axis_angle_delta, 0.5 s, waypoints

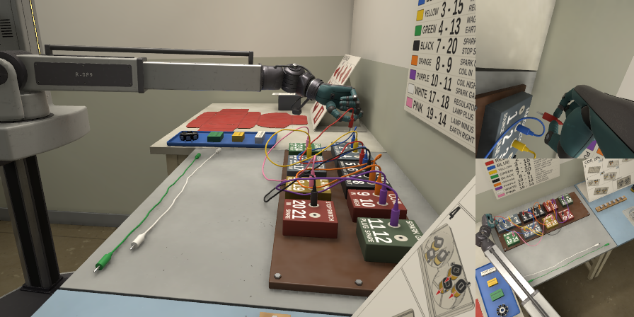R 984 139 109, 40 -80 -45, 89 46 -1, 0, tips 18 37 104, 20 57 103, 7 32 70, -7 29 64, -17 31 57. Base. Camera 867 -878 314, -20 93 -30, 98 20 -2

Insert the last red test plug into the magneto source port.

position: 0.2 0.0 -2.3; rotation: -0.73 -0.40 0.55 0.9; thumb: 0.1 0.4 -0.3; index: 0.0 -0.3 -0.1; middle: 0.0 0.0 0.2; ring: -0.1 0.0 -0.1; little: 0.0 0.0 0.2
